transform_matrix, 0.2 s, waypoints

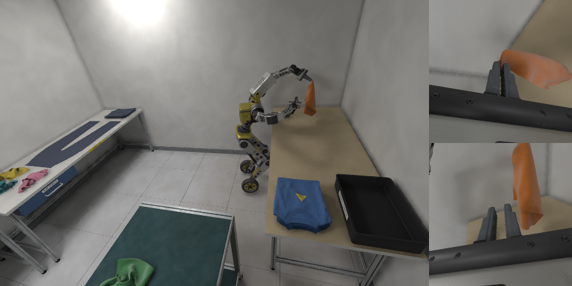R 419 -109 1120, 46 89 0, 89 -46 0, 15. L 591 74 1251, 80 -22 -56, -60 -24 -77, 4. Base. Camera -172 -1970 1913, -11 84 -54, 99 5 -13
right matrix: 0.004 0.890 0.456 0.419 0.000 -0.456 0.890 -0.109 1.000 -0.003 -0.002 1.120; gripper: 0.015
left matrix: -0.041 -0.598 0.800 0.591 -0.946 -0.235 -0.225 0.074 0.323 -0.766 -0.556 1.251; gripper: 0.004
base: 0.000 0.000 0.000

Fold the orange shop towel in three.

right matrix: 0.004 0.889 0.458 0.419 0.000 -0.458 0.889 -0.109 1.000 -0.003 -0.002 1.120
left matrix: -0.134 -0.542 0.830 0.585 -0.949 -0.170 -0.264 0.058 0.284 -0.823 -0.492 1.279; gripper: 0.002
